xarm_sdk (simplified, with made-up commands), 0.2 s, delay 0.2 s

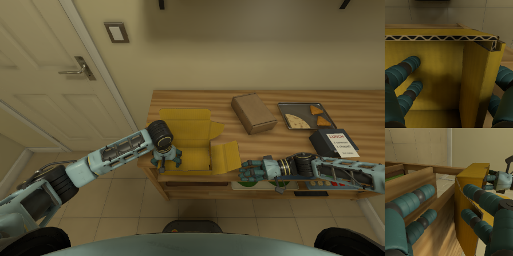R 332 -203 898, 0 91 -41, -1 41 91, 34, tips 18 -25 131, 19 25 131, -19 24 131, -19 -25 131. L 390 107 878, 0 3 -100, 1 100 3, 69, tips 18 43 131, 19 -42 131, -19 -44 131, -19 43 131. Base. Head 0 54. Camera 123 -1 1501, 58 0 -81, 0 -100 0
right.set_servo_cartesian([331.9, -203.1, 898.0, 114.0, 0.3, -179.9])
right.set_gripper_position(255)
right.move_thumb(18.5, -24.7, 131.2)
right.move_index(18.6, 25.1, 130.9)
right.move_middle(-18.6, 24.0, 131.1)
right.move_ring(-18.6, -24.6, 131.0)
left.set_servo_cartesian([389.8, 107.4, 877.9, 178.5, 0.3, 179.7])
left.set_gripper_position(526)
left.move_thumb(18.4, 42.9, 130.8)
left.move_index(18.6, -42.4, 130.9)
left.move_middle(-18.6, -43.5, 131.0)
left.move_ring(-18.6, 42.8, 130.9)
base.move(0.0, 0.0, 0.0)
head.move(0.1, 54.4)

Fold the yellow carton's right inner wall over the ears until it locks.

right.set_servo_cartesian([361.5, -158.9, 942.7, 121.8, -0.1, -175.2])
right.set_gripper_position(214)
right.move_thumb(18.5, -21.9, 131.0)
right.move_index(18.6, 21.1, 130.7)
right.move_middle(-18.6, 19.2, 130.8)
right.move_ring(-18.6, -20.9, 130.9)
left.set_servo_cartesian([389.4, 108.8, 870.6, 177.0, 0.3, 179.8])
left.set_gripper_position(557)
left.move_thumb(18.4, 43.1, 130.8)
left.move_index(18.6, -46.3, 131.8)
left.move_middle(-18.6, -42.7, 131.6)
left.move_ring(-18.6, 42.8, 130.5)
base.move(0.0, 0.1, 0.0)
